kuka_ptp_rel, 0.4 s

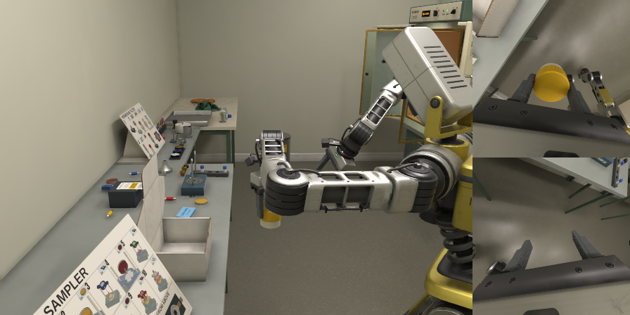R joints 128 28 -124 128 70 -63 -136, 430 -98 196, 57 0 -82, 71 -50 49, 80. L joints 96 56 -88 109 96 -96 -148, 419 242 191, 0 0 -100, -35 -94 0, 61. Torso joints 395. Base. Camera -189 1112 687, 62 -73 -30, -77 -64 -1

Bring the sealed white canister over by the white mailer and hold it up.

R: PTP_REL {A1 0.00, A2 0.14, A3 -0.08, A4 0.18, A5 -0.14, A6 -0.01, A7 0.07}
L: PTP_REL {A1 0.00, A2 -0.07, A3 0.01, A4 -0.03, A5 0.01, A6 0.00, A7 0.04}
L: GRIP(51.0)
SET_base({forward -42.7, left -1.2, turn_left 2.68})
